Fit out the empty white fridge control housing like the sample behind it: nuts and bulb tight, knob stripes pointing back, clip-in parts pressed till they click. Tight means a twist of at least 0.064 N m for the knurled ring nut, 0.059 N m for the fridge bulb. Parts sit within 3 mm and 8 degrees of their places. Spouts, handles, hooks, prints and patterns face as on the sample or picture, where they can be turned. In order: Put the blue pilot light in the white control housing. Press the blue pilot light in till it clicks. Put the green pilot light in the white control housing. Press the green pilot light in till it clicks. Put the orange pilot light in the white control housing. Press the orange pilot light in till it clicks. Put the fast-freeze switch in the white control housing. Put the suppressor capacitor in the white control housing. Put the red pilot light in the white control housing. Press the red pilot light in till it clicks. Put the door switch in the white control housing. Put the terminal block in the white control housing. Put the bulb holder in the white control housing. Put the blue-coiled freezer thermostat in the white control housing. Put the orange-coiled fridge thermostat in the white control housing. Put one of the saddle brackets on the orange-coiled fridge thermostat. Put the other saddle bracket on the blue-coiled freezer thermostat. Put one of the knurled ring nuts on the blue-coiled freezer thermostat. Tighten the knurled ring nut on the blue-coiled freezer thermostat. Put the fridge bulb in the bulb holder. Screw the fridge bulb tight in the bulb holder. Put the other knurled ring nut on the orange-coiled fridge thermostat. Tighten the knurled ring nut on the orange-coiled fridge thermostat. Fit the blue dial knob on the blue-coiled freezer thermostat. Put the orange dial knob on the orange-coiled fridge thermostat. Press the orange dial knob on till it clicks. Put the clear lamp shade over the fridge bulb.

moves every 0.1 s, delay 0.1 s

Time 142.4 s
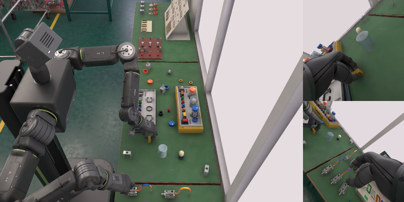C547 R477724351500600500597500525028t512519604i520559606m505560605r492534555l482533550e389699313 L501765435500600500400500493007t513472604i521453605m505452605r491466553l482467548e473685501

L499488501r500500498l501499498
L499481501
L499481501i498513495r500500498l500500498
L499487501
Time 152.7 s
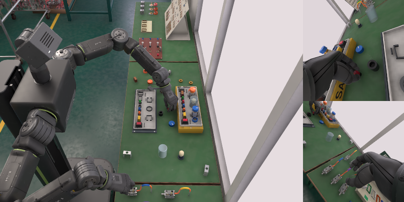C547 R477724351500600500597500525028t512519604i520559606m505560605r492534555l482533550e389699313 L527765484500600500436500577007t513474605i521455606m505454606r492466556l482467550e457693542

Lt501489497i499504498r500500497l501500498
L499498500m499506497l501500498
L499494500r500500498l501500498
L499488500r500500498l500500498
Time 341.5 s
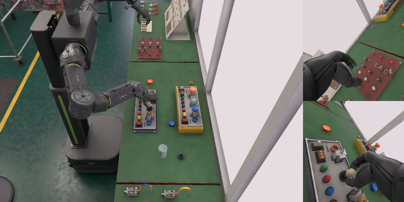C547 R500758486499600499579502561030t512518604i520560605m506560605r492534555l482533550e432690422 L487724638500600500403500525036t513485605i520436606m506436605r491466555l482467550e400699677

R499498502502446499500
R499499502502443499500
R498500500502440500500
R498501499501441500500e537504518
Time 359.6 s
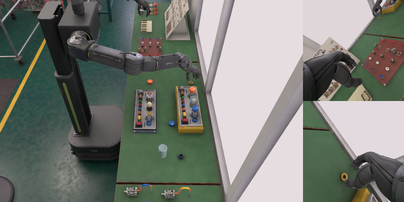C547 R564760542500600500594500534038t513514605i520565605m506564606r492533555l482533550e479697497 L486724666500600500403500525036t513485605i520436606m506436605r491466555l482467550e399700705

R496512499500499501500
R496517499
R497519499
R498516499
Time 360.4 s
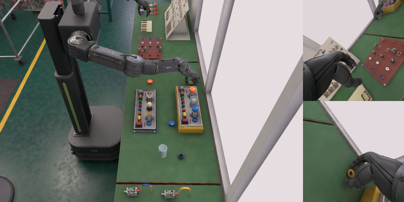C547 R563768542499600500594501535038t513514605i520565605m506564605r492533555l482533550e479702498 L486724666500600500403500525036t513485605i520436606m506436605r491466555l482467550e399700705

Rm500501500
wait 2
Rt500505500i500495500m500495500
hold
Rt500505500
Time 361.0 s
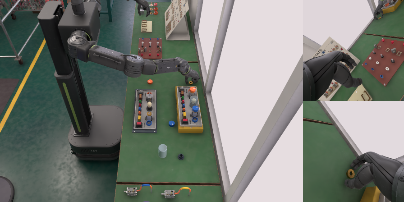C547 R563768542500600500594500535035t513515605i520563605m506563605r492533555l482533550e479702499 L486724666500600500403500525036t513485605i520436606m506436605r491466555l482467550e399700705

Rt500505500i500495500m500495500
Rt500506500i500495500m500495500
Ri500495500m500495500
Rt500506500i500494500m500495500
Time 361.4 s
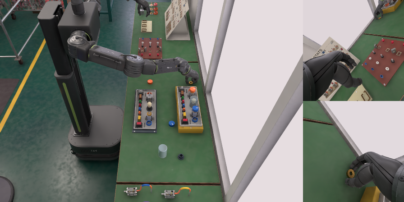C547 R563768542499600500594501535027t513517605i520559606m505556605r492533555l482533550e479702499 L486724666500600500403500525036t513485605i520436606m506436605r491466555l482467550e399700705

Rt500507499i500494500m500495500
Rt500508499i500494500m500495500
Rt500508499i500494500m500495500
Rt500502500i500493500m500500499
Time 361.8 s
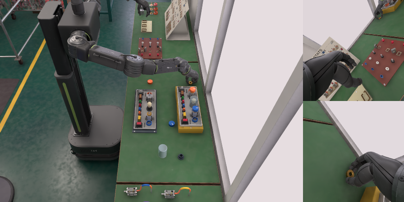C547 R563768542499600500594501535019t513520605i520553606m506552606r492533555l482533550e479702499 L486724666500600500403500525036t513485605i520436606m506436605r491466555l482467550e400700705

Rt500507499i500497499m500498499
Rt501512497i499496498m499496498r500500498l500500498
R498502499500500500500t501515496i499495497m499494498
R498500499t502513497r500500497l501500498
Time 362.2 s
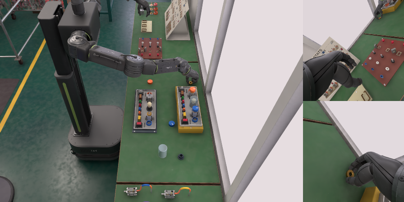C547 R563768542500600500594500535018t512521605i520552606m505552605r492533554l482533549e479702499 L486724666500600500403500525036t513485605i520436606m506436605r491466555l482467550e399700705

R498496499t501513497i499492498m500492498l501500498
R498489499m500492497r500500498
R499481499r500500498l500500498e500487498
R499480499
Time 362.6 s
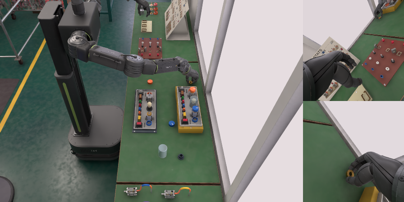C547 R563766542500600500594500535017t513521605i521551606m505551606r492533552l483533547e479701498 L487724666500600500403500525036t513485605i520436606m506436605r491466555l482467550e399700705

R498487499r500500498l500500498
hold
Rr500500498l500501498
hold
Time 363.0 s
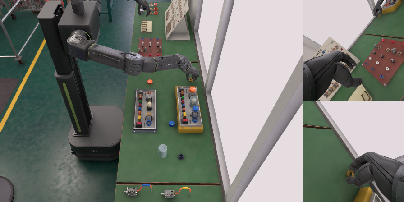C547 R563762542500600500594500535017t512521605i521551606m505551606r492533550l482533545e479698497 L486724666500600500403500525036t513485605i520436606m506436605r491466555l482467550e399699705

hold
Rm500494498r499501499l500501499
hold
R499498499
hold
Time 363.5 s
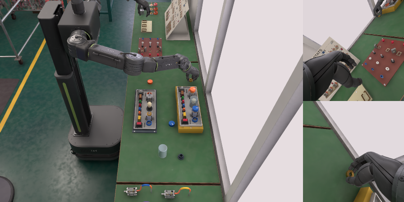C547 R563762542500600500594500535017t512521605i521551606m505551606r492534548l482535543e479698497 L486724666500600500403500525036t513485605i520436606m506436605r491466555l482467550e399699705

Rm500493497r500501499
hold
hold
R494486497500495500500
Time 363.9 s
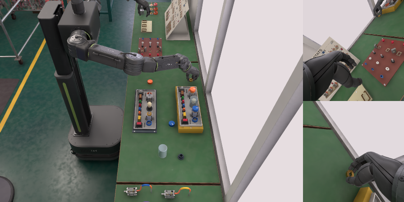C547 R563762542500600500594500535017t512521605i521551606m506551606r492535547l482535543e479698497 L486724666500600500403500525036t513485605i520436606m506436605r491466555l482467550e399699705

R487473493500488500500
R473464484500479500500
R460465476500471500500
R449471470500464500500
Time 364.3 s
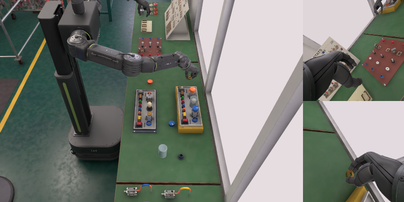C547 R559755540500600500589500546017t512521605i521551606m506551606r492535547l482535543e477695491 L487724666500600500403500525036t513485605i520436606m506436605r491466555l482467550e399699705

R444478467501460500500
R441485466501457500500e467505458
R441490465501456501500e468506465
R440493465500455501500e471503471
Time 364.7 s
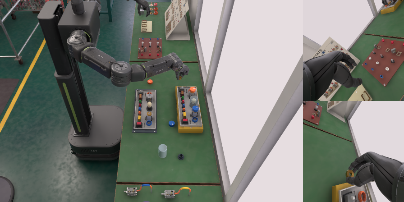C547 R541747529501600500559500581017t512521605i521551606m506551606r492535547l482535543e465694472 L486724666500600500403500525036t513485605i520436606m506436605r491466555l482467550e399699705

R439496465500455501500t502514496r500501500
R439498465500456501500
R440500465500459501500
R443504467500464502500e473499482
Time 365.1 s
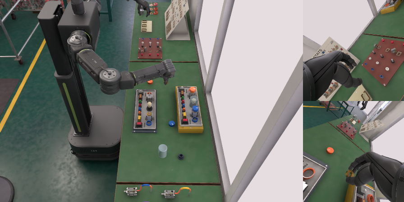C547 R520745517501600500509500600017t513521605i521551606m506551606r492535547l482535543e454696462 L486724666500600500403500525036t513485605i520436606m506436605r491466555l482467550e399699705

R448508470500469502500e475492484
R461514478500477502500e484491490
R475517486500485501500e492495495
R488513493e498500499
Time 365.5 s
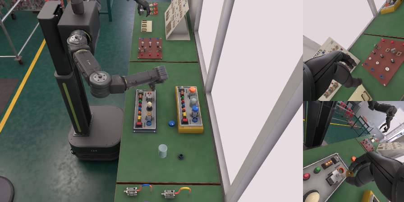C547 R502747506501600500470500596017t513521605i521551606m506551606r492536547l482535543e444694456 L486724666500600500403500525036t513485605i520436606m506436605r491466555l482467550e399699705

R495507497500497501500
hold
hold
hold
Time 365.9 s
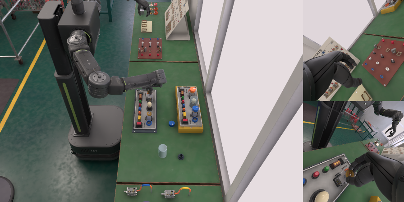C547 R499751504500600500464500593017t513521605i521551606m506551606r492536547l482535543e444694456 L487724666500600500403500525036t513485605i520436606m506436605r491466555l482467550e399699705

R499503500
R499507500
R499511500
R499511500
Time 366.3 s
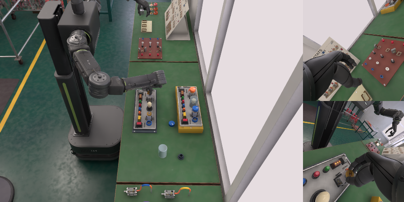C547 R499753505500600500464500593017t513521605i521551606m506551606r492536547l482535543e444694456 L486724666500600500403500525036t513485605i520436606m506436605r491466555l482467550e399699705

R499509500
R499505500
R499503500
hold
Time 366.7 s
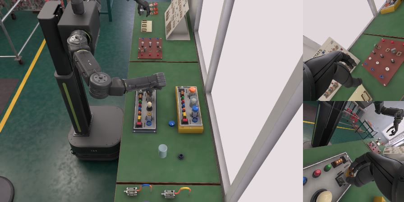C547 R499756505500600500464500593017t513521605i521551606m506551606r492536547l482535543e444696456 L486724666500600500403500525036t513485605i520436606m506436605r491466555l482467550e399699705

hold
hold
R499500500499502500500t501512498m500494498
R499499500500507500500t501511498i498494498m500495498
R500499500500525500500t501510498
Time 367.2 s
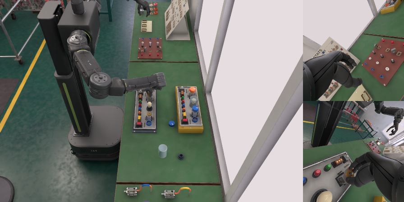C547 R499756505500600500465500594018t513521605i521551606m506551606r492536547l482535543e444696456 L486724666500600500403500525036t513485605i520436606m506436605r491466555l482467550e399699705

R500499500500543500500i498495498m499496498r500500501l500500501
R500499500500551500500t501510498
R500498500500550499500i499496499
R500498500501545499500t501509498r500500501l500500501
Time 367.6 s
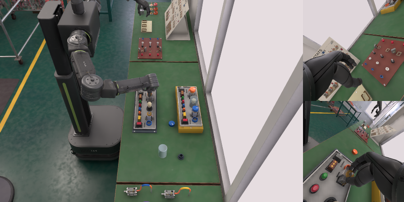C547 R500756505499600499513501599018t513520605i520551606m505551605r492536548l482535544e436695452 L486724666500600500403500525036t513485605i520436606m506436605r491466555l482467550e399699705

R500499500501541499500
R500499500501537499500m500496499
R500499500501535499500l501499501
R500499499500534500500t500509498r500499501
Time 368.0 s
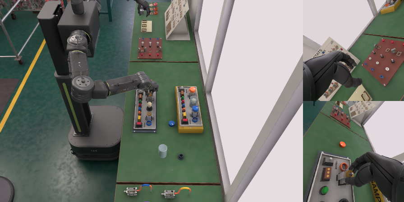C547 R500756504499600500559501580018t513520605i520551606m505551605r492536549l482535544e427694449 L486724666500600500403500525036t513485605i520436606m506436605r491466555l482467550e399699705

R500499499500534500500
R500499499500534500500
R500499499501533499500
R499499499501533499500
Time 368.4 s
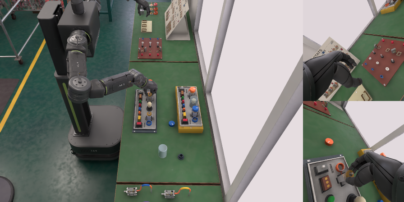C547 R500756504499600500587501549018t512520605i520551606m505551606r492535550l482534545e423694448 L486724666500600500403500525036t513485605i520436606m506436605r491466555l482467550e399699705

R499499499500534499500
R500499499500536500500e513499502
R500499498500539500500
R499499498500545500500
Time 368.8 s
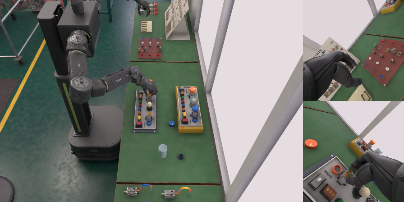C547 R500756504499600500600501509018t512520605i520551606m505551606r492535550l482534545e425695448 L486724666500600500403500525036t513485605i520436606m506436605r491466555l482467550e399699705

R498500499500547499500
R498500500500534499500
R498500500500518499500
hold
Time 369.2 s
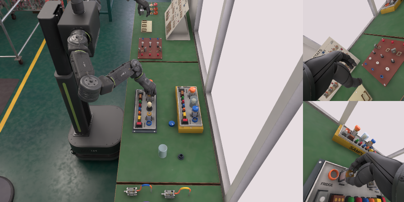C547 R500756504500600500592500462018t512521605i520551606m505551606r492535550l482534545e434696451 L487724666500600500403500525036t513485605i520436606m506436605r491466555l482467550e399699705

hold
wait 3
R499500500
R499501500
hold
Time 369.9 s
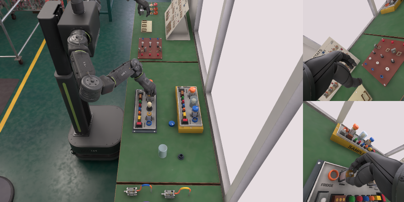C547 R500756503501600500591500459018t512521605i520551606m505551606r492535550l482534545e435696452 L486724666500600500403500525036t513485605i520436606m506436605r491466555l482467550e399699705

hold
R499500500
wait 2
R499500500500499501500t500504499i500498499m500498499
Rt500501500i500499500m500499500
R499500500500499500500t500499500i500501500m500501500
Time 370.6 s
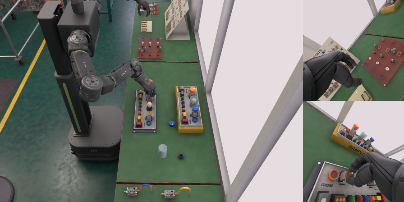C547 R500756504500600500591500460018t512521605i520552606m505552606r492535550l482534545e435696452 L486724666500600500403500525036t513485605i520436606m506436605r491466555l482467550e399699705

R499499500500495500500t500498500i500502500m500502500
R500499500500476500500t500498500i500503500m500503500
R500497500500456500500t500497500i500503500m500503500
R501496500500442500500t500495500i500509500m500509500r500500502l500500501
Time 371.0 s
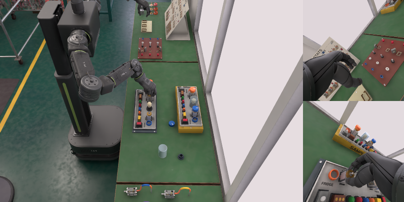C547 R500756504499600500595501469023t512519605i520554606m505554606r492535550l482534545e433696451 L487724666500600500403500525036t513485605i520436606m506436605r491466555l482467550e399699705

R500496500501439499500t500497499i500507499m500507499l500500502
R501497500501439499500t500500499i500505499l500500503
R501497501501441499500t500503500m500501500r500500502
R500497502501440499500
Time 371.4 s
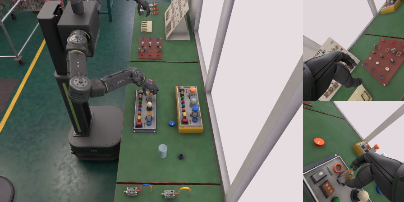C547 R500756504498600499592502539033t512515604i520561605m505561605r492535552l482534547e424694448 L486724666500600500403500525036t513485605i520436606m506436605r491466555l482467550e399699705

R498498502502439499500i500499500m500499500r500500502l500500501e521498505 Le500500501
R497498502502437499500l500500501
R498498500502435499500r500500502
R498500499501434500500
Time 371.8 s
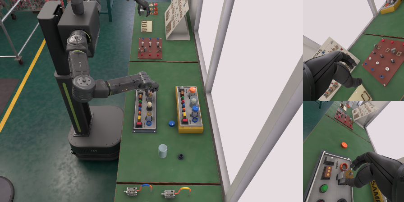C547 R500755504499600499541501591030t512518605i520561605m505561605r492535554l482534549e429694450 L486724666500600500403500525036t513485605i520436606m506436605r491466555l482467550e399699705

R498502498501437501500
R498501499500456501500r500499501l500499501
hold
hold
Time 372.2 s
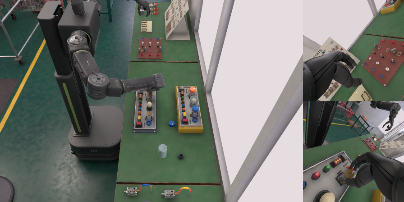C547 R500756504500600500469500595030t512518605i520560605m505561605r492534555l482533549e443696455 L487724666500600500403500525036t513485605i520436606m506436605r491466555l482467550e399699705

R498499499500499500500
hold
hold
Rt500504500i500498500m500497500
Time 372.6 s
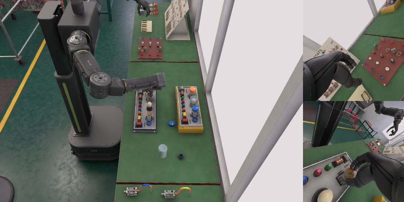C547 R499756504500600500464500593030t512518605i520560605m505561605r492534556l482533550e444696456 L486724666500600500403500525036t513485605i520436606m506436605r491466555l482467550e399699705

R499500500500501500500t500506500i500496500m500495500
R499500500500503500500t500506500i500496500m500495500
R499500500500508500500t500506500i500495500m500495500
R499499501499526500500t500500499i500495500m500495500e483496491
